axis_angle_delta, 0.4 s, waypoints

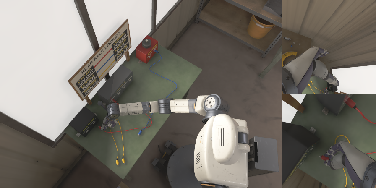R 701 -121 801, 47 67 -57, -18 -57 -80, 7, tips 14 34 125, 25 56 127, 6 56 126, -10 42 56, -22 42 51. L 472 280 1370, 79 -54 -29, -42 -82 39, 96, tips 15 12 123, 21 -106 124, 4 -106 125, -13 -107 122, -28 -104 102. Base. Camera 337 229 2265, 10 -39 -92, -99 -16 -4

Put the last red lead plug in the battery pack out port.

right position: 2.0 -0.9 0.2; rotation: 0.38 0.75 -0.54 10.4; gripper: 0.0; thumb: 0.3 2.3 -0.8; index: -0.3 -1.3 -0.5; middle: 0.0 -0.9 -0.4; ring: 0.0 0.0 0.0; little: 0.0 0.0 0.0
left position: -0.1 0.0 0.0
base: 0.0 0.0 0.0
